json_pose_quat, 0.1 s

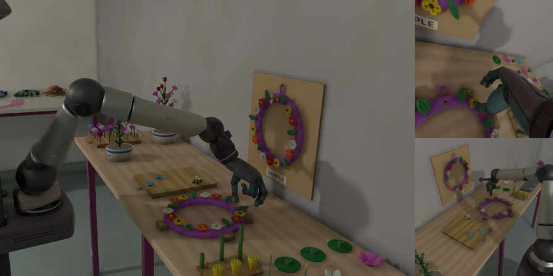R 579 -366 77, 0 0 -100, 70 -71 0, 44, tips 16 18 125, 24 77 126, 6 77 125, -10 40 66, -21 40 59. Base. Camera -92 -1206 557, 51 82 -26, 85 -52 3
{"arm": {"position": [0.579, -0.366, 0.077], "rotation": [0.000, -0.926, -0.378, 0.000], "gripper": 0.044, "thumb": [0.016, 0.018, 0.125], "index": [0.024, 0.077, 0.126], "middle": [0.006, 0.077, 0.125], "ring": [-0.010, 0.040, 0.066], "little": [-0.021, 0.040, 0.059]}, "base": [0.000, 0.000, 0.000]}

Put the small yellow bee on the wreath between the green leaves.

{"arm": {"position": [0.580, -0.330, 0.084], "rotation": [0.001, -0.862, -0.507, 0.001], "gripper": 0.046, "thumb": [0.015, 0.017, 0.125]}}
